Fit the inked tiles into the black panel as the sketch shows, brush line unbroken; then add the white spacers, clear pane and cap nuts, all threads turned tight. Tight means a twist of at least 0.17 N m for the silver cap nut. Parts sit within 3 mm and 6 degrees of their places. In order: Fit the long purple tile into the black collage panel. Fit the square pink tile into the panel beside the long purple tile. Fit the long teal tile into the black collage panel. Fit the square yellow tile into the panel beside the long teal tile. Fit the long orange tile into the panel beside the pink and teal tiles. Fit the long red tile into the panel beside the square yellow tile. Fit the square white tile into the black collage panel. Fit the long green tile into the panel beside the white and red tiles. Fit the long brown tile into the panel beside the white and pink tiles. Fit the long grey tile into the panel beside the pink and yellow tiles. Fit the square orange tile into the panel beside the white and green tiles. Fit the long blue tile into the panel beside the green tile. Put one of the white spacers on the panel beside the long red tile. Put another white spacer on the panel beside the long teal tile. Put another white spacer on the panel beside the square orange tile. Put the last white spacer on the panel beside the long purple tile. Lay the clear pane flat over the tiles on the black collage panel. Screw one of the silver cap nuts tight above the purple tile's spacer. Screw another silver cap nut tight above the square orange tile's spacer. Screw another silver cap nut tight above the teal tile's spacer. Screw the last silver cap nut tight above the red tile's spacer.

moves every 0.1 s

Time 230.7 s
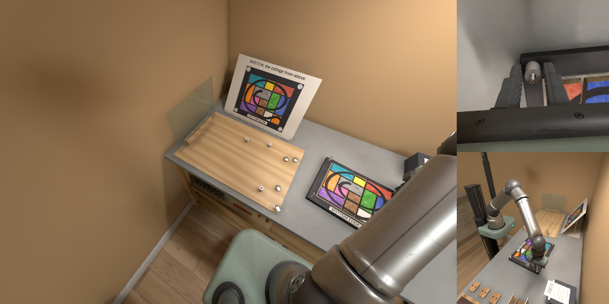C556 R671664311500600499439500421025e602554284

R500495500
R500488500
R497479502
R491471505
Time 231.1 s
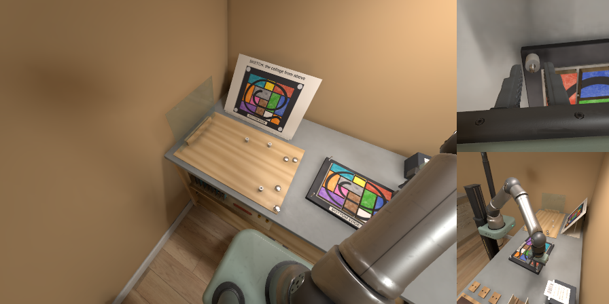C556 R670657311500600500439500421025e600551283

R479472511500501500500
R465484519
R454495525500501500508
R449499527
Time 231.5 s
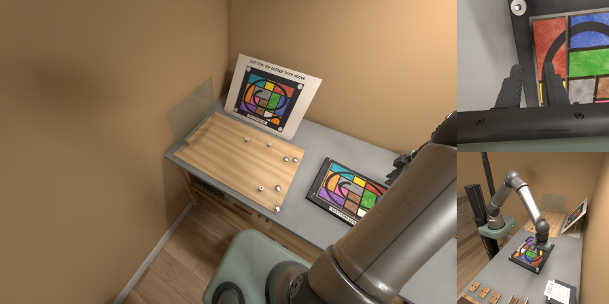C556 R653651320500600500437500422033e589543284

R446499528
R446500528500501500500
R446500528
R446500528500501501500
